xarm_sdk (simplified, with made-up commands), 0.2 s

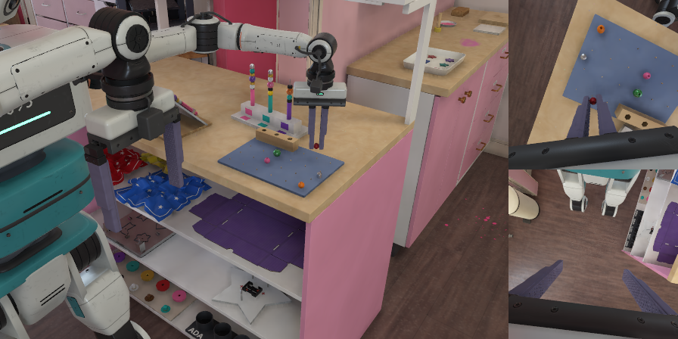R 371 37 235, 0 0 -100, 0 100 0, 128. L 371 642 56, 0 0 -100, -88 -47 0, 14. Base. Camera 853 -380 665, -47 71 -52, 84 55 -1
right.set_servo_cartesian([370.9, 36.7, 235.2, -180.0, 0.0, 180.0])
right.set_gripper_position(850)
left.set_servo_cartesian([370.7, 642.0, 55.6, -179.9, 0.1, -62.1])
left.set_gripper_position(94)
base.move(0.0, 0.0, 0.0)

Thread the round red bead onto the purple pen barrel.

right.set_servo_cartesian([370.6, 36.7, 235.3, -180.0, 0.0, 180.0])
left.set_servo_cartesian([346.0, 660.4, 88.8, -179.9, 0.1, -62.0])
left.set_gripper_position(81)
